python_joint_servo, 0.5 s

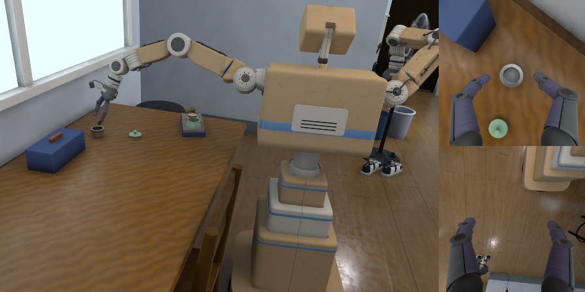R joints 156 43 -139 106 -84 43 45, 336 -381 193, -10 0 -100, 0 100 0, 126, tips 0 -74 146, 0 74 147. L joints -22 119 -80 56 2 40 -48, 30 886 88, -23 36 -90, 84 54 0, 78, tips 0 47 146, 0 -47 146. Torso joints 358. Base. Camera -1412 269 698, 90 6 -43, 10 -99 7
right.servo_j([2.714, 0.743, -2.420, 1.847, -1.465, 0.753, 0.785])
right.gripper.move(0.126)
right.move_thumb(0.000, -0.074, 0.146)
right.move_index(0.000, 0.074, 0.147)
left.servo_j([-0.379, 2.068, -1.398, 0.982, 0.028, 0.702, -0.839])
left.gripper.move(0.078)
left.move_thumb(0.000, 0.047, 0.146)
left.move_index(0.000, -0.047, 0.146)
torso.move(0.358)
base.move(0.000, 0.000, 0.000)

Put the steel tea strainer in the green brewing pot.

right.servo_j([2.714, 0.742, -2.420, 1.847, -1.465, 0.753, 0.785])
left.servo_j([-0.403, 2.048, -1.375, 0.977, 0.022, 0.684, -0.837])
left.gripper.move(0.068)
left.move_thumb(0.000, 0.041, 0.146)
left.move_index(0.000, -0.042, 0.146)
